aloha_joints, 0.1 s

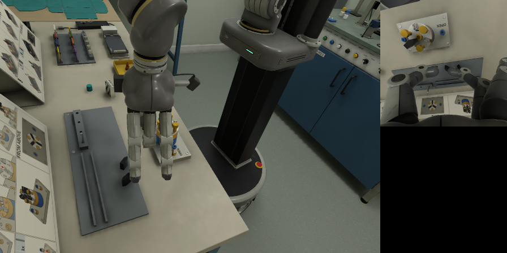R joints -7 44 25 83 -40 68 -49, 640 243 953, -1 -2 -100, 38 92 -2, 18, tips 0 -22 158, 30 124 157, 0 19 160, -30 124 157. Torso joints 774. Base. Camera 841 601 1357, -51 -55 -66, -81 56 16
[-0.114, 0.774, 0.439, 1.450, -0.704, 1.193, -0.855, 0.12, 0.000, -0.022, 0.158, 0.030, 0.124, 0.157, 0.000, 0.019, 0.160, -0.030, 0.124, 0.157, 0.774, 0.000, 0.000, 0.000]

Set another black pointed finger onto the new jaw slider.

[-0.121, 0.900, 0.485, 1.299, -0.783, 1.236, -1.211, 0.12, 0.000, -0.022, 0.158, 0.030, 0.124, 0.157, 0.000, 0.020, 0.160, -0.030, 0.124, 0.158, 0.774, 0.000, 0.000, 0.000]
